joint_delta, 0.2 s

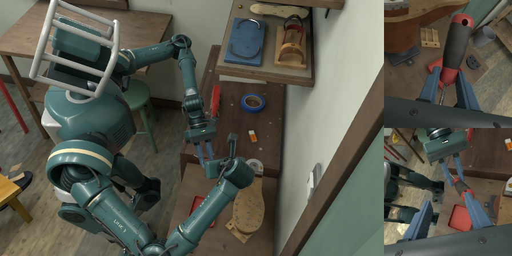R joints 65 41 -40 97 -66 101 -43, 426 -132 331, -25 65 -72, 96 25 -11, 52. L joints 82 40 -96 121 -114 36 34, 408 -29 200, 24 -72 -65, -86 -47 21, 26. Torso joints 390. Base. Camera 367 -731 1186, -1 65 -76, 100 2 0

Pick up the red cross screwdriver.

R504501494499500499497500 L511518493507580376325475
